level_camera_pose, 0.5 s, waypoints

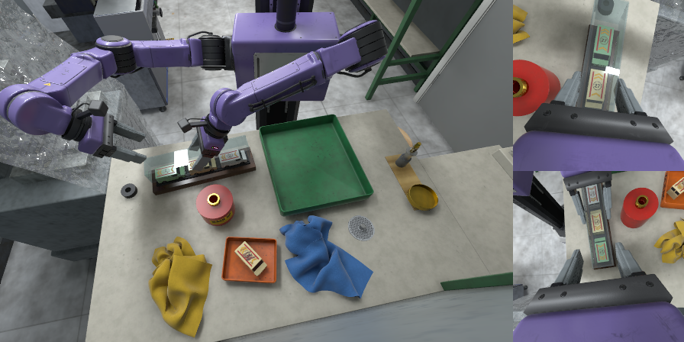R -314 488 354, 57 81 16, 26 0 -96, 60. L -194 586 387, -57 81 -15, -26 0 96, 62. Base. Camera 683, -2 87 50, 100 2 0
R421622339557581516526500404060 L451646347443581485474500596062 B500500500

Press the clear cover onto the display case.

R422622339557581516526500404060 L451647347443581484474500596052
